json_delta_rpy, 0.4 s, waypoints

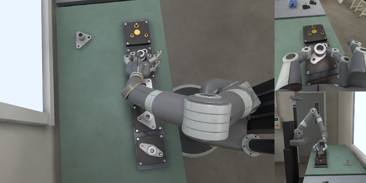R 470 -189 121, 3 -82 -58, -100 -4 0, 31, tips 0 -29 175, 30 94 176, 0 25 178, -30 97 176. Camera 424 201 1095, 3 -20 -98, -98 -17 1

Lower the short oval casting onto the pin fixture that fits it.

{"arm": {"position": {"x": -0.5, "y": -0.2, "z": -9.7}, "rotation": {"roll": 0.0, "pitch": 0.0, "yaw": 1.6}, "grip": 0.11, "thumb": {"thumb_x": 0.0, "thumb_y": 20.6, "thumb_z": -6.8}, "middle": {"middle_x": 0.0, "middle_y": -30.9, "middle_z": -12.1}, "ring": {"ring_x": 0.0, "ring_y": 0.3, "ring_z": -0.1}}}
